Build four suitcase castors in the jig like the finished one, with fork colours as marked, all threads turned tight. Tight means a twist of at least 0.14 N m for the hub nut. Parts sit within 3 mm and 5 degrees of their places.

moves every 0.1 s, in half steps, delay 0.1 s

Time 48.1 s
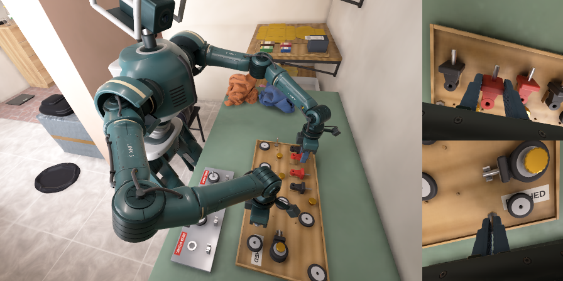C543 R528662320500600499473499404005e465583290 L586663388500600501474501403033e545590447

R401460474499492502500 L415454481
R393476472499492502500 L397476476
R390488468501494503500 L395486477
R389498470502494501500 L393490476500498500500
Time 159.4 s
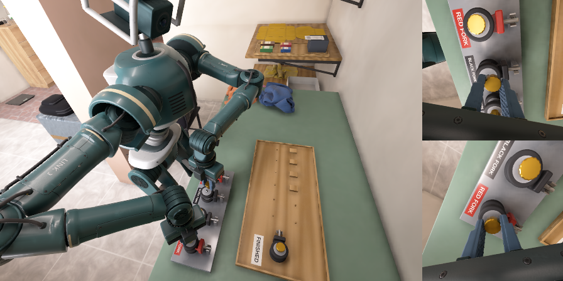C543 R475661306500600500592500538025e411577278 L489656350501600500581500441024e530591411

R500500500499614502500
R500500500499612502500
R500500500500600500500
R500500500500582500500
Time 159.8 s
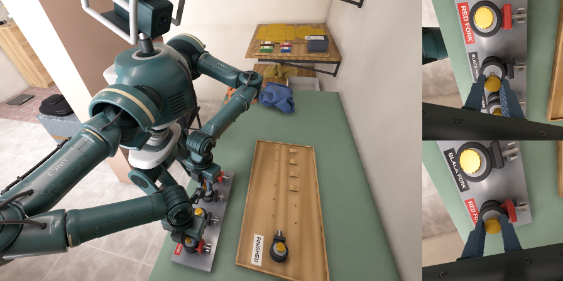C543 R476661306500600500591500459025e411577278 L488656349500600500582500443024e529592410

R500500500500548500500
hold
hold
hold
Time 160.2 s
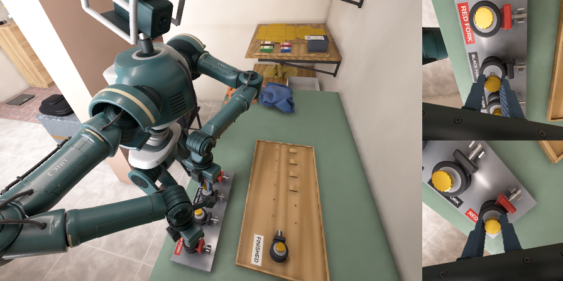C543 R476661306500600500569499428025e411577278 L488656349500600500582500443024e529592411

R500500500500486500510 L500510500501498498500
R500500500500466500500 L499520502
R500500500500432500500 L499520502501500498500
R500500500500404500500 L500514500
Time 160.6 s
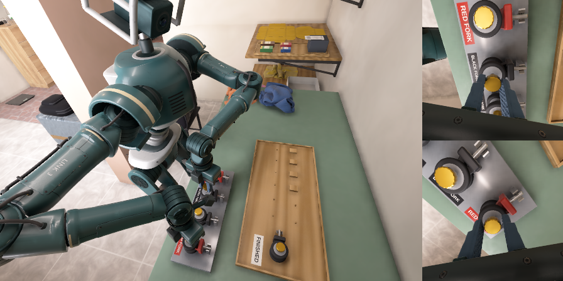C543 R476661306500600500580499440035e411577278 L488659350501600501582499443024e529593410

R500500500500390500500 L500510500
R500500500500386500500 L500506500500504500500
R500500500500384500500 L500504500500526500500
R500500500500384500500 L500504500500554500500
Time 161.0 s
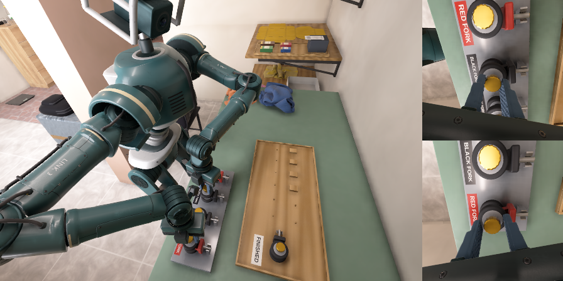C543 R476661306500600500599500514035e411577277 L488660350502600501581499441024e528593410

R501500498500386500500 L500504500500584500500
R500500500500386500500e500506500 L502504501499602502500
R500500500500386500500 L502504501499612502500
R500500500500386500500 L502504501500612500500
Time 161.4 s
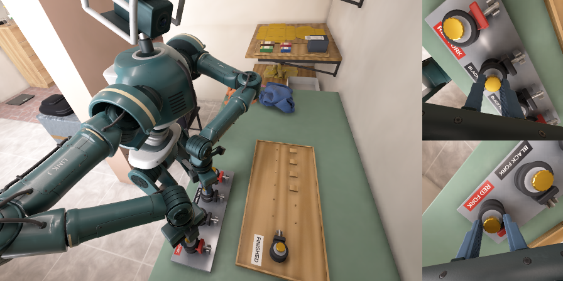C543 R475661306500600500565500576035e411577277 L488660350501600501541500409024e529592410

R500500500500386500500 L500504500500612500500
R500500500500386500500 L500504500500612500500
R500500500500386500500 L500504500500614500500
R500500500500386500500 L500504500500614500500
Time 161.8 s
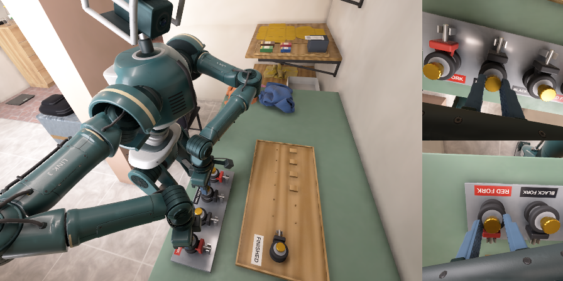C543 R476661306500600500479500598035e412577277 L488660350501600501455501411024e529589409

R501500498500384500500 L501502498500614500500
R501500498500384500500 L501502498500612500500
R498500499500386500500 L500502500500612500500
R498500499500386500500e497504501 L500502500500610500500
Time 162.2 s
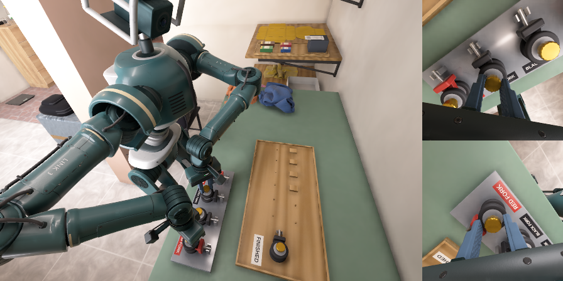C543 R476661306500600500420500560035e412576277 L488660350502600501408502461024e528587409

R500500500500386500500 L500502500500600500500
R503500499500386500500 L500502500500584500500
R500500500500386500500 L500502500500550500500
R500500500500384500500 L500502500500520500500
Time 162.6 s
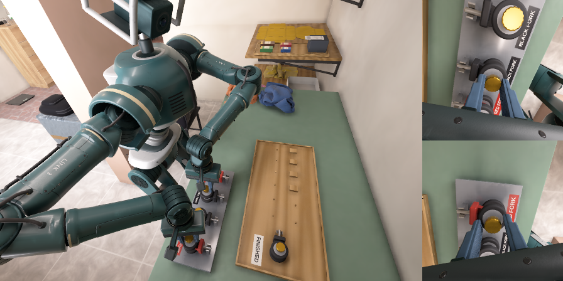C543 R476661306500600500401500483035e411577277 L488660350502600501404502529024e528586408

R498500499500384500500
R500500500500388500500
R500500500499400502500
R500500500499418502500
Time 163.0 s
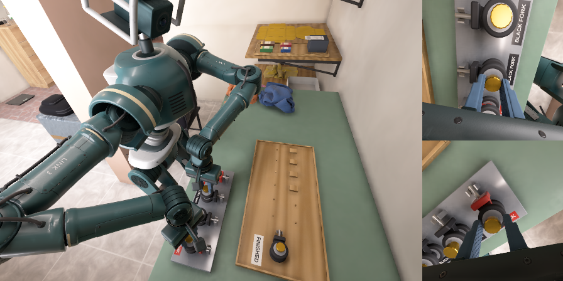C543 R475661306501600500445500416035e411576278 L488660350502600501407501537024e528586408

R500500500500452500500
R500500500500482500500
hold
hold
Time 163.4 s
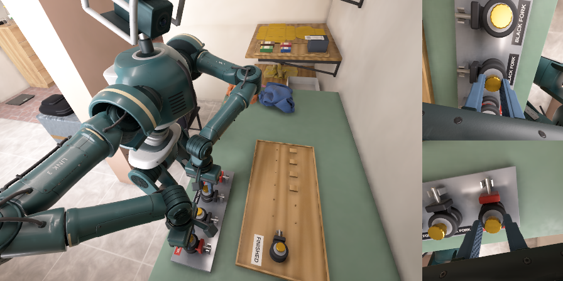C543 R475661306500600500481500402035e412576277 L488660350502600501407501537024e528586408

R500500500500516500477 L500502500500484500510
R500500500500536500500 L500502500500464500500
R500500500500568500500 L500502500500434500500
R500500500500596500500 L500500500500406500500e501514503
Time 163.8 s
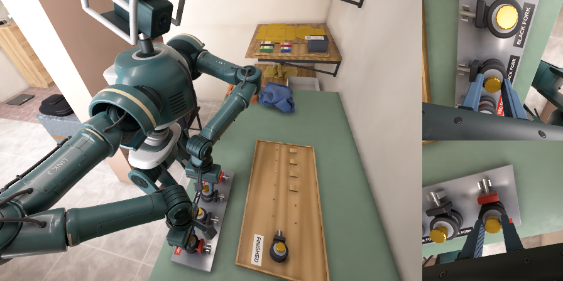C543 R475661306500600499470500405026e412576277 L488661350502600501403502526034e528586408

R500500500500612500500 L500500500500392500500
R500500500500614500500 L500500500500388500500
R500500500500614500500e494506499 L500500500500388500500
R500500500500614500500 L500500500500388500500
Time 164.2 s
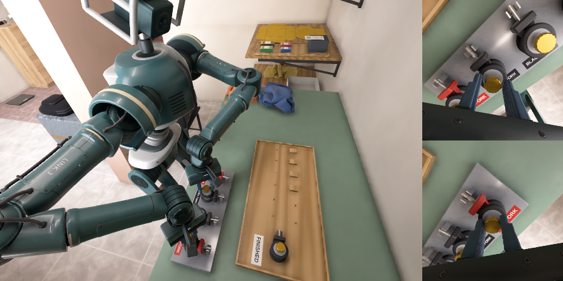C543 R475661306500600500414500450025e412576277 L488661350502600501410502456034e528589409

R500500500500616500500 L500500500500390500500
R500500500500616500500 L500500500500390500500
R500500500500614500500 L500500500500388500500
R500500500500614500500 L500500500500388500500
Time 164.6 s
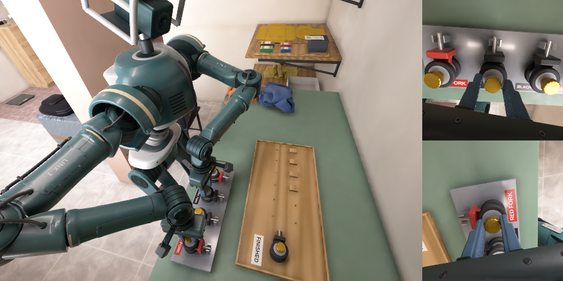C543 R475661306500600500404500529025e411577277 L488661350501600501468501405034e529590409

R500500500500616500500 L500500500500388500500
R500500500500616500500 L500500500500388500500
R500500500500614500500 L500500500501390498500
R500500500500614500500 L500500500501390498500
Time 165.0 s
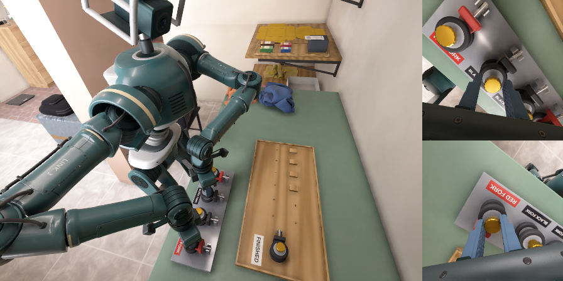C543 R475661306500600500456500590025e411577277 L488661350501600501546500411034e529592410

R500500500500614500500 L500500500498388499500e500518504
R500502500500614500500 L502500501498388499500
R500502500500614500500 L500500500500388500500
R500502500500614500500 L498500499500390500500
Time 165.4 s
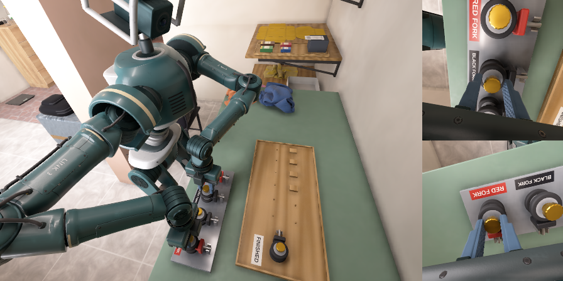C543 R475661306500600500544500590025e411576278 L488661350501600500598499481034e529595411

R500502500500616500500e500508500 L498500499500390500500
R500502500500616500500 L500500500500388500500
R500502500500614500500 L500500500500388500500
R500502500500614500500 L503500499500390500500
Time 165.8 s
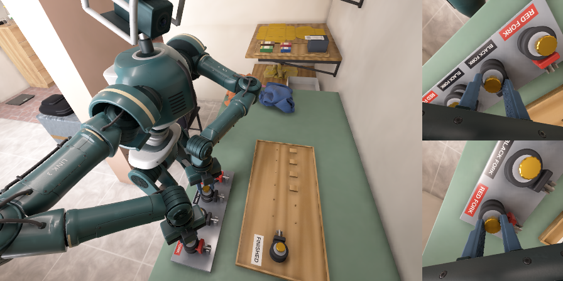C543 R475661306500600500596500528025e411577278 L488661350501600501582499557034e528598411

R500502500500614500500 L500500500500402500500
R500502500500612500500 L500500500500422500477
R500502500500600500500 L500498500500468500500
R500502500500580500510 L500500500500516500500
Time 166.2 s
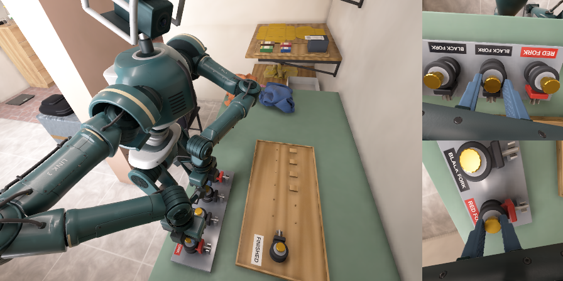C543 R475661306500600500587499451025e411577278 L488660350501600500534499594028e528601412

R500502500500534500500 L500500500500562500500
R500500500500484500500 L500500500500594500500
R501500498500436500500 L500500500500610500500
R500500500500404500500 L500500500500612500500
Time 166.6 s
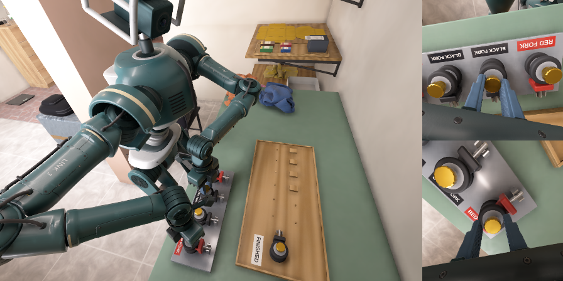C543 R475661306501600500577499436035e411577278 L488660350501600501567499575024e528599411

R500500500500388500500 L500500500500612500500
R500500500500386500500 L500500500500610500500
R500500500500386500500e498506499 L500500500500610500500
R500500500500386500500 L500500500500612500500
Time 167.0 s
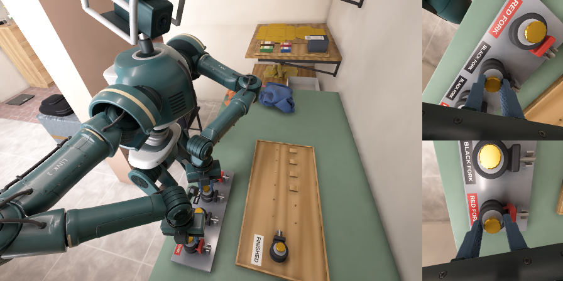C543 R475661306500600500599500514035e411577278 L488660350501600501600499495024e529594410

R500498500500384500500 L500500500500612500500
R500500500500384500500 L500502500500612500500
R500500500500386500500 L500502500500612500500
R500500500500386500500 L500502500500612500500
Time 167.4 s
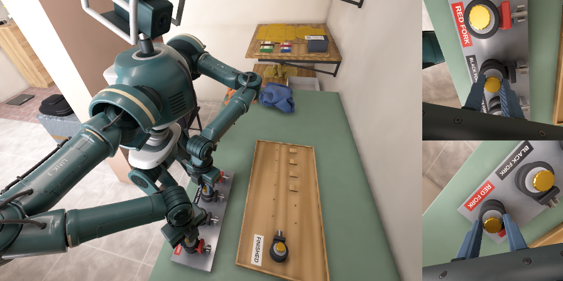C543 R475661306500600500565500576035e411577278 L488660350501600501573500432024e529592410

R500500500500386500500 L500502500500612500500
R500500500500386500500 L500502500500612500500e500500500
R500500500500386500500 L500502500500612500500
R500500500500386500500 L502502501500610500500
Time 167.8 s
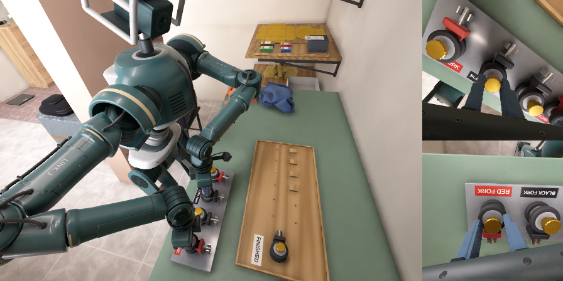C543 R475661306500600500479500598035e412577277 L488661350501600501492501400024e529590409

R500500500500386500500 L502502501500610500500
R500500500500386500500 L500502500500612500500
R500500500500384500500 L500502500500612500500
R500500500502384501500e500504500 L500502500500612500500
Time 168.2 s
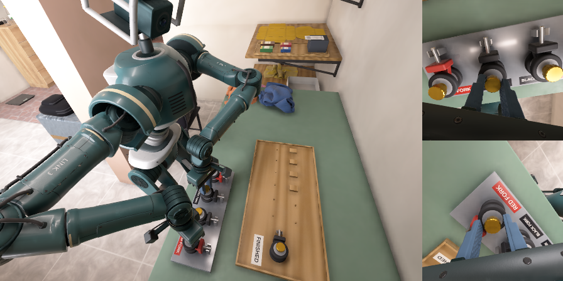C543 R475661306500600499420500560035e412576277 L488661350501600500430501428024e529589409

R500500500502386501500 L500502500500612500500
R501500498500386500500 L500502500500610500500
R500500500500386500500 L500502500500598500500
R500500500500386500500 L500502500500580500500
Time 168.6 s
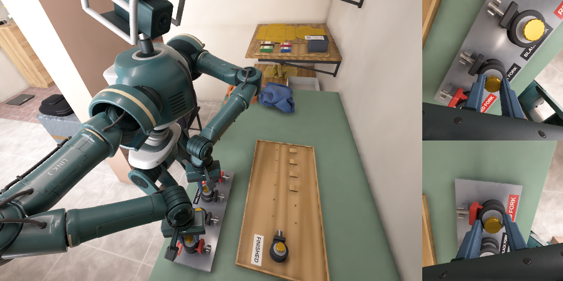C543 R475661306500600500404500473035e412576277 L488661350501600500400501509024e529587409

R500500500500386500500 L500502500500548500500
R500500500500388500500 L500502500500520500500
R500500500500400500500
R500500500500418500500
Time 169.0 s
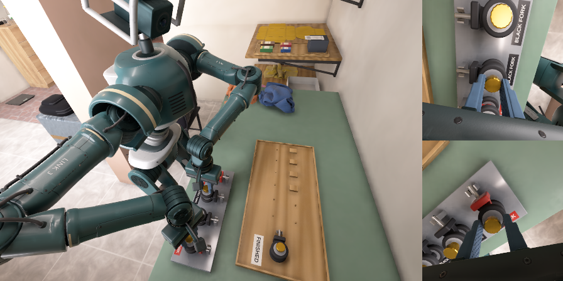C543 R475661306500600500445500417035e412576277 L488661350501600500407501537024e529587409

R500500500500450500500
hold
hold
hold
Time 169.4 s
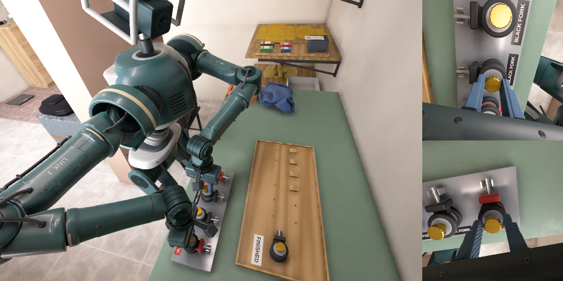C543 R475661306500600500481500402035e412576277 L488661350501600500407501538024e529587409

R501500498500516500477 L500502500501482498510
R501500498500536500500 L500502500501462498500
R500500500500568500500e496510500 L501502498500432500500
R500500500500596500500 L501500498500406500500
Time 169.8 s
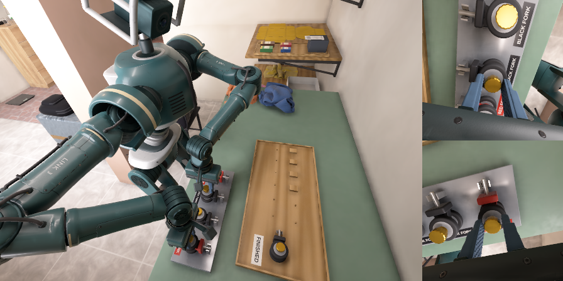C543 R475661306500600500469500405026e412576277 L488661350502600501404502526034e528587408

R500500500500612500500 L500498500500392500500
R500500500500616500500 L498498499500388500500
R500500500500614500500 L500500500500388500500
R500500500500614500500 L500500500500388500500
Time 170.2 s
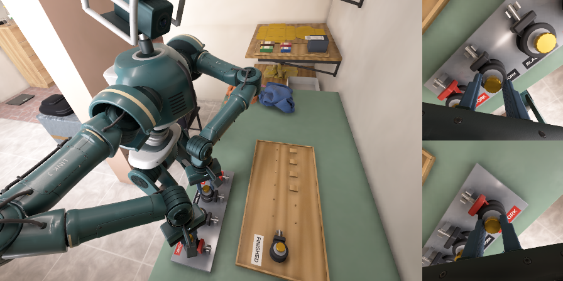C543 R475661306500600499409500459025e411577277 L488661349501600501415502447034e528588409

R500500500500614500500 L500500500500388500500e503512506
R500500500500616500500 L500500500500388500500
R500500500500616500500 L500500500500388500500
R500500500498614499500 L500500500500390500500
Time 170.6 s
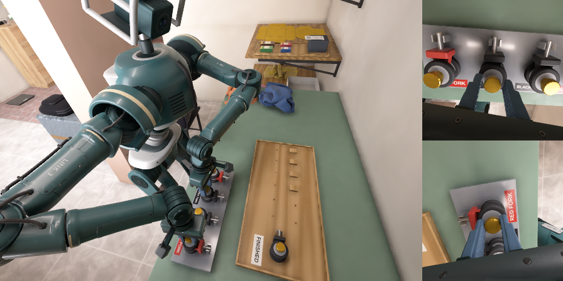C543 R475661306500600500408500539025e411577277 L488661350501600501478501402034e529590409

R500500500498614499500 L500500500500390500500
R500500500500614500500 L500500500501388498500
R501500498500614500500 L500500500501388498500e500516504
R501500498498616499500 L500500500500388500500
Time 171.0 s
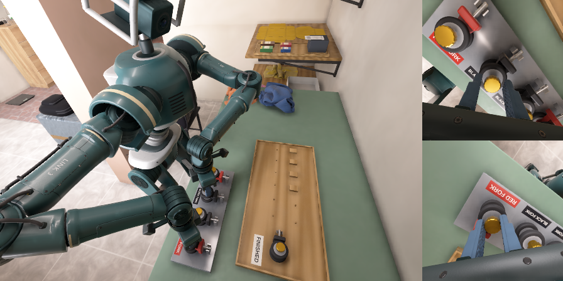C543 R475661306500600500456500590025e411577277 L488661350501600501546500411034e529591409

R500500500498616499500 L502500501500388500500
R501500498498614499500 L500500500500390500500
R501500498500614500500 L498500499500390500500
R501500498500614500500e496508500 L500500500501390498500
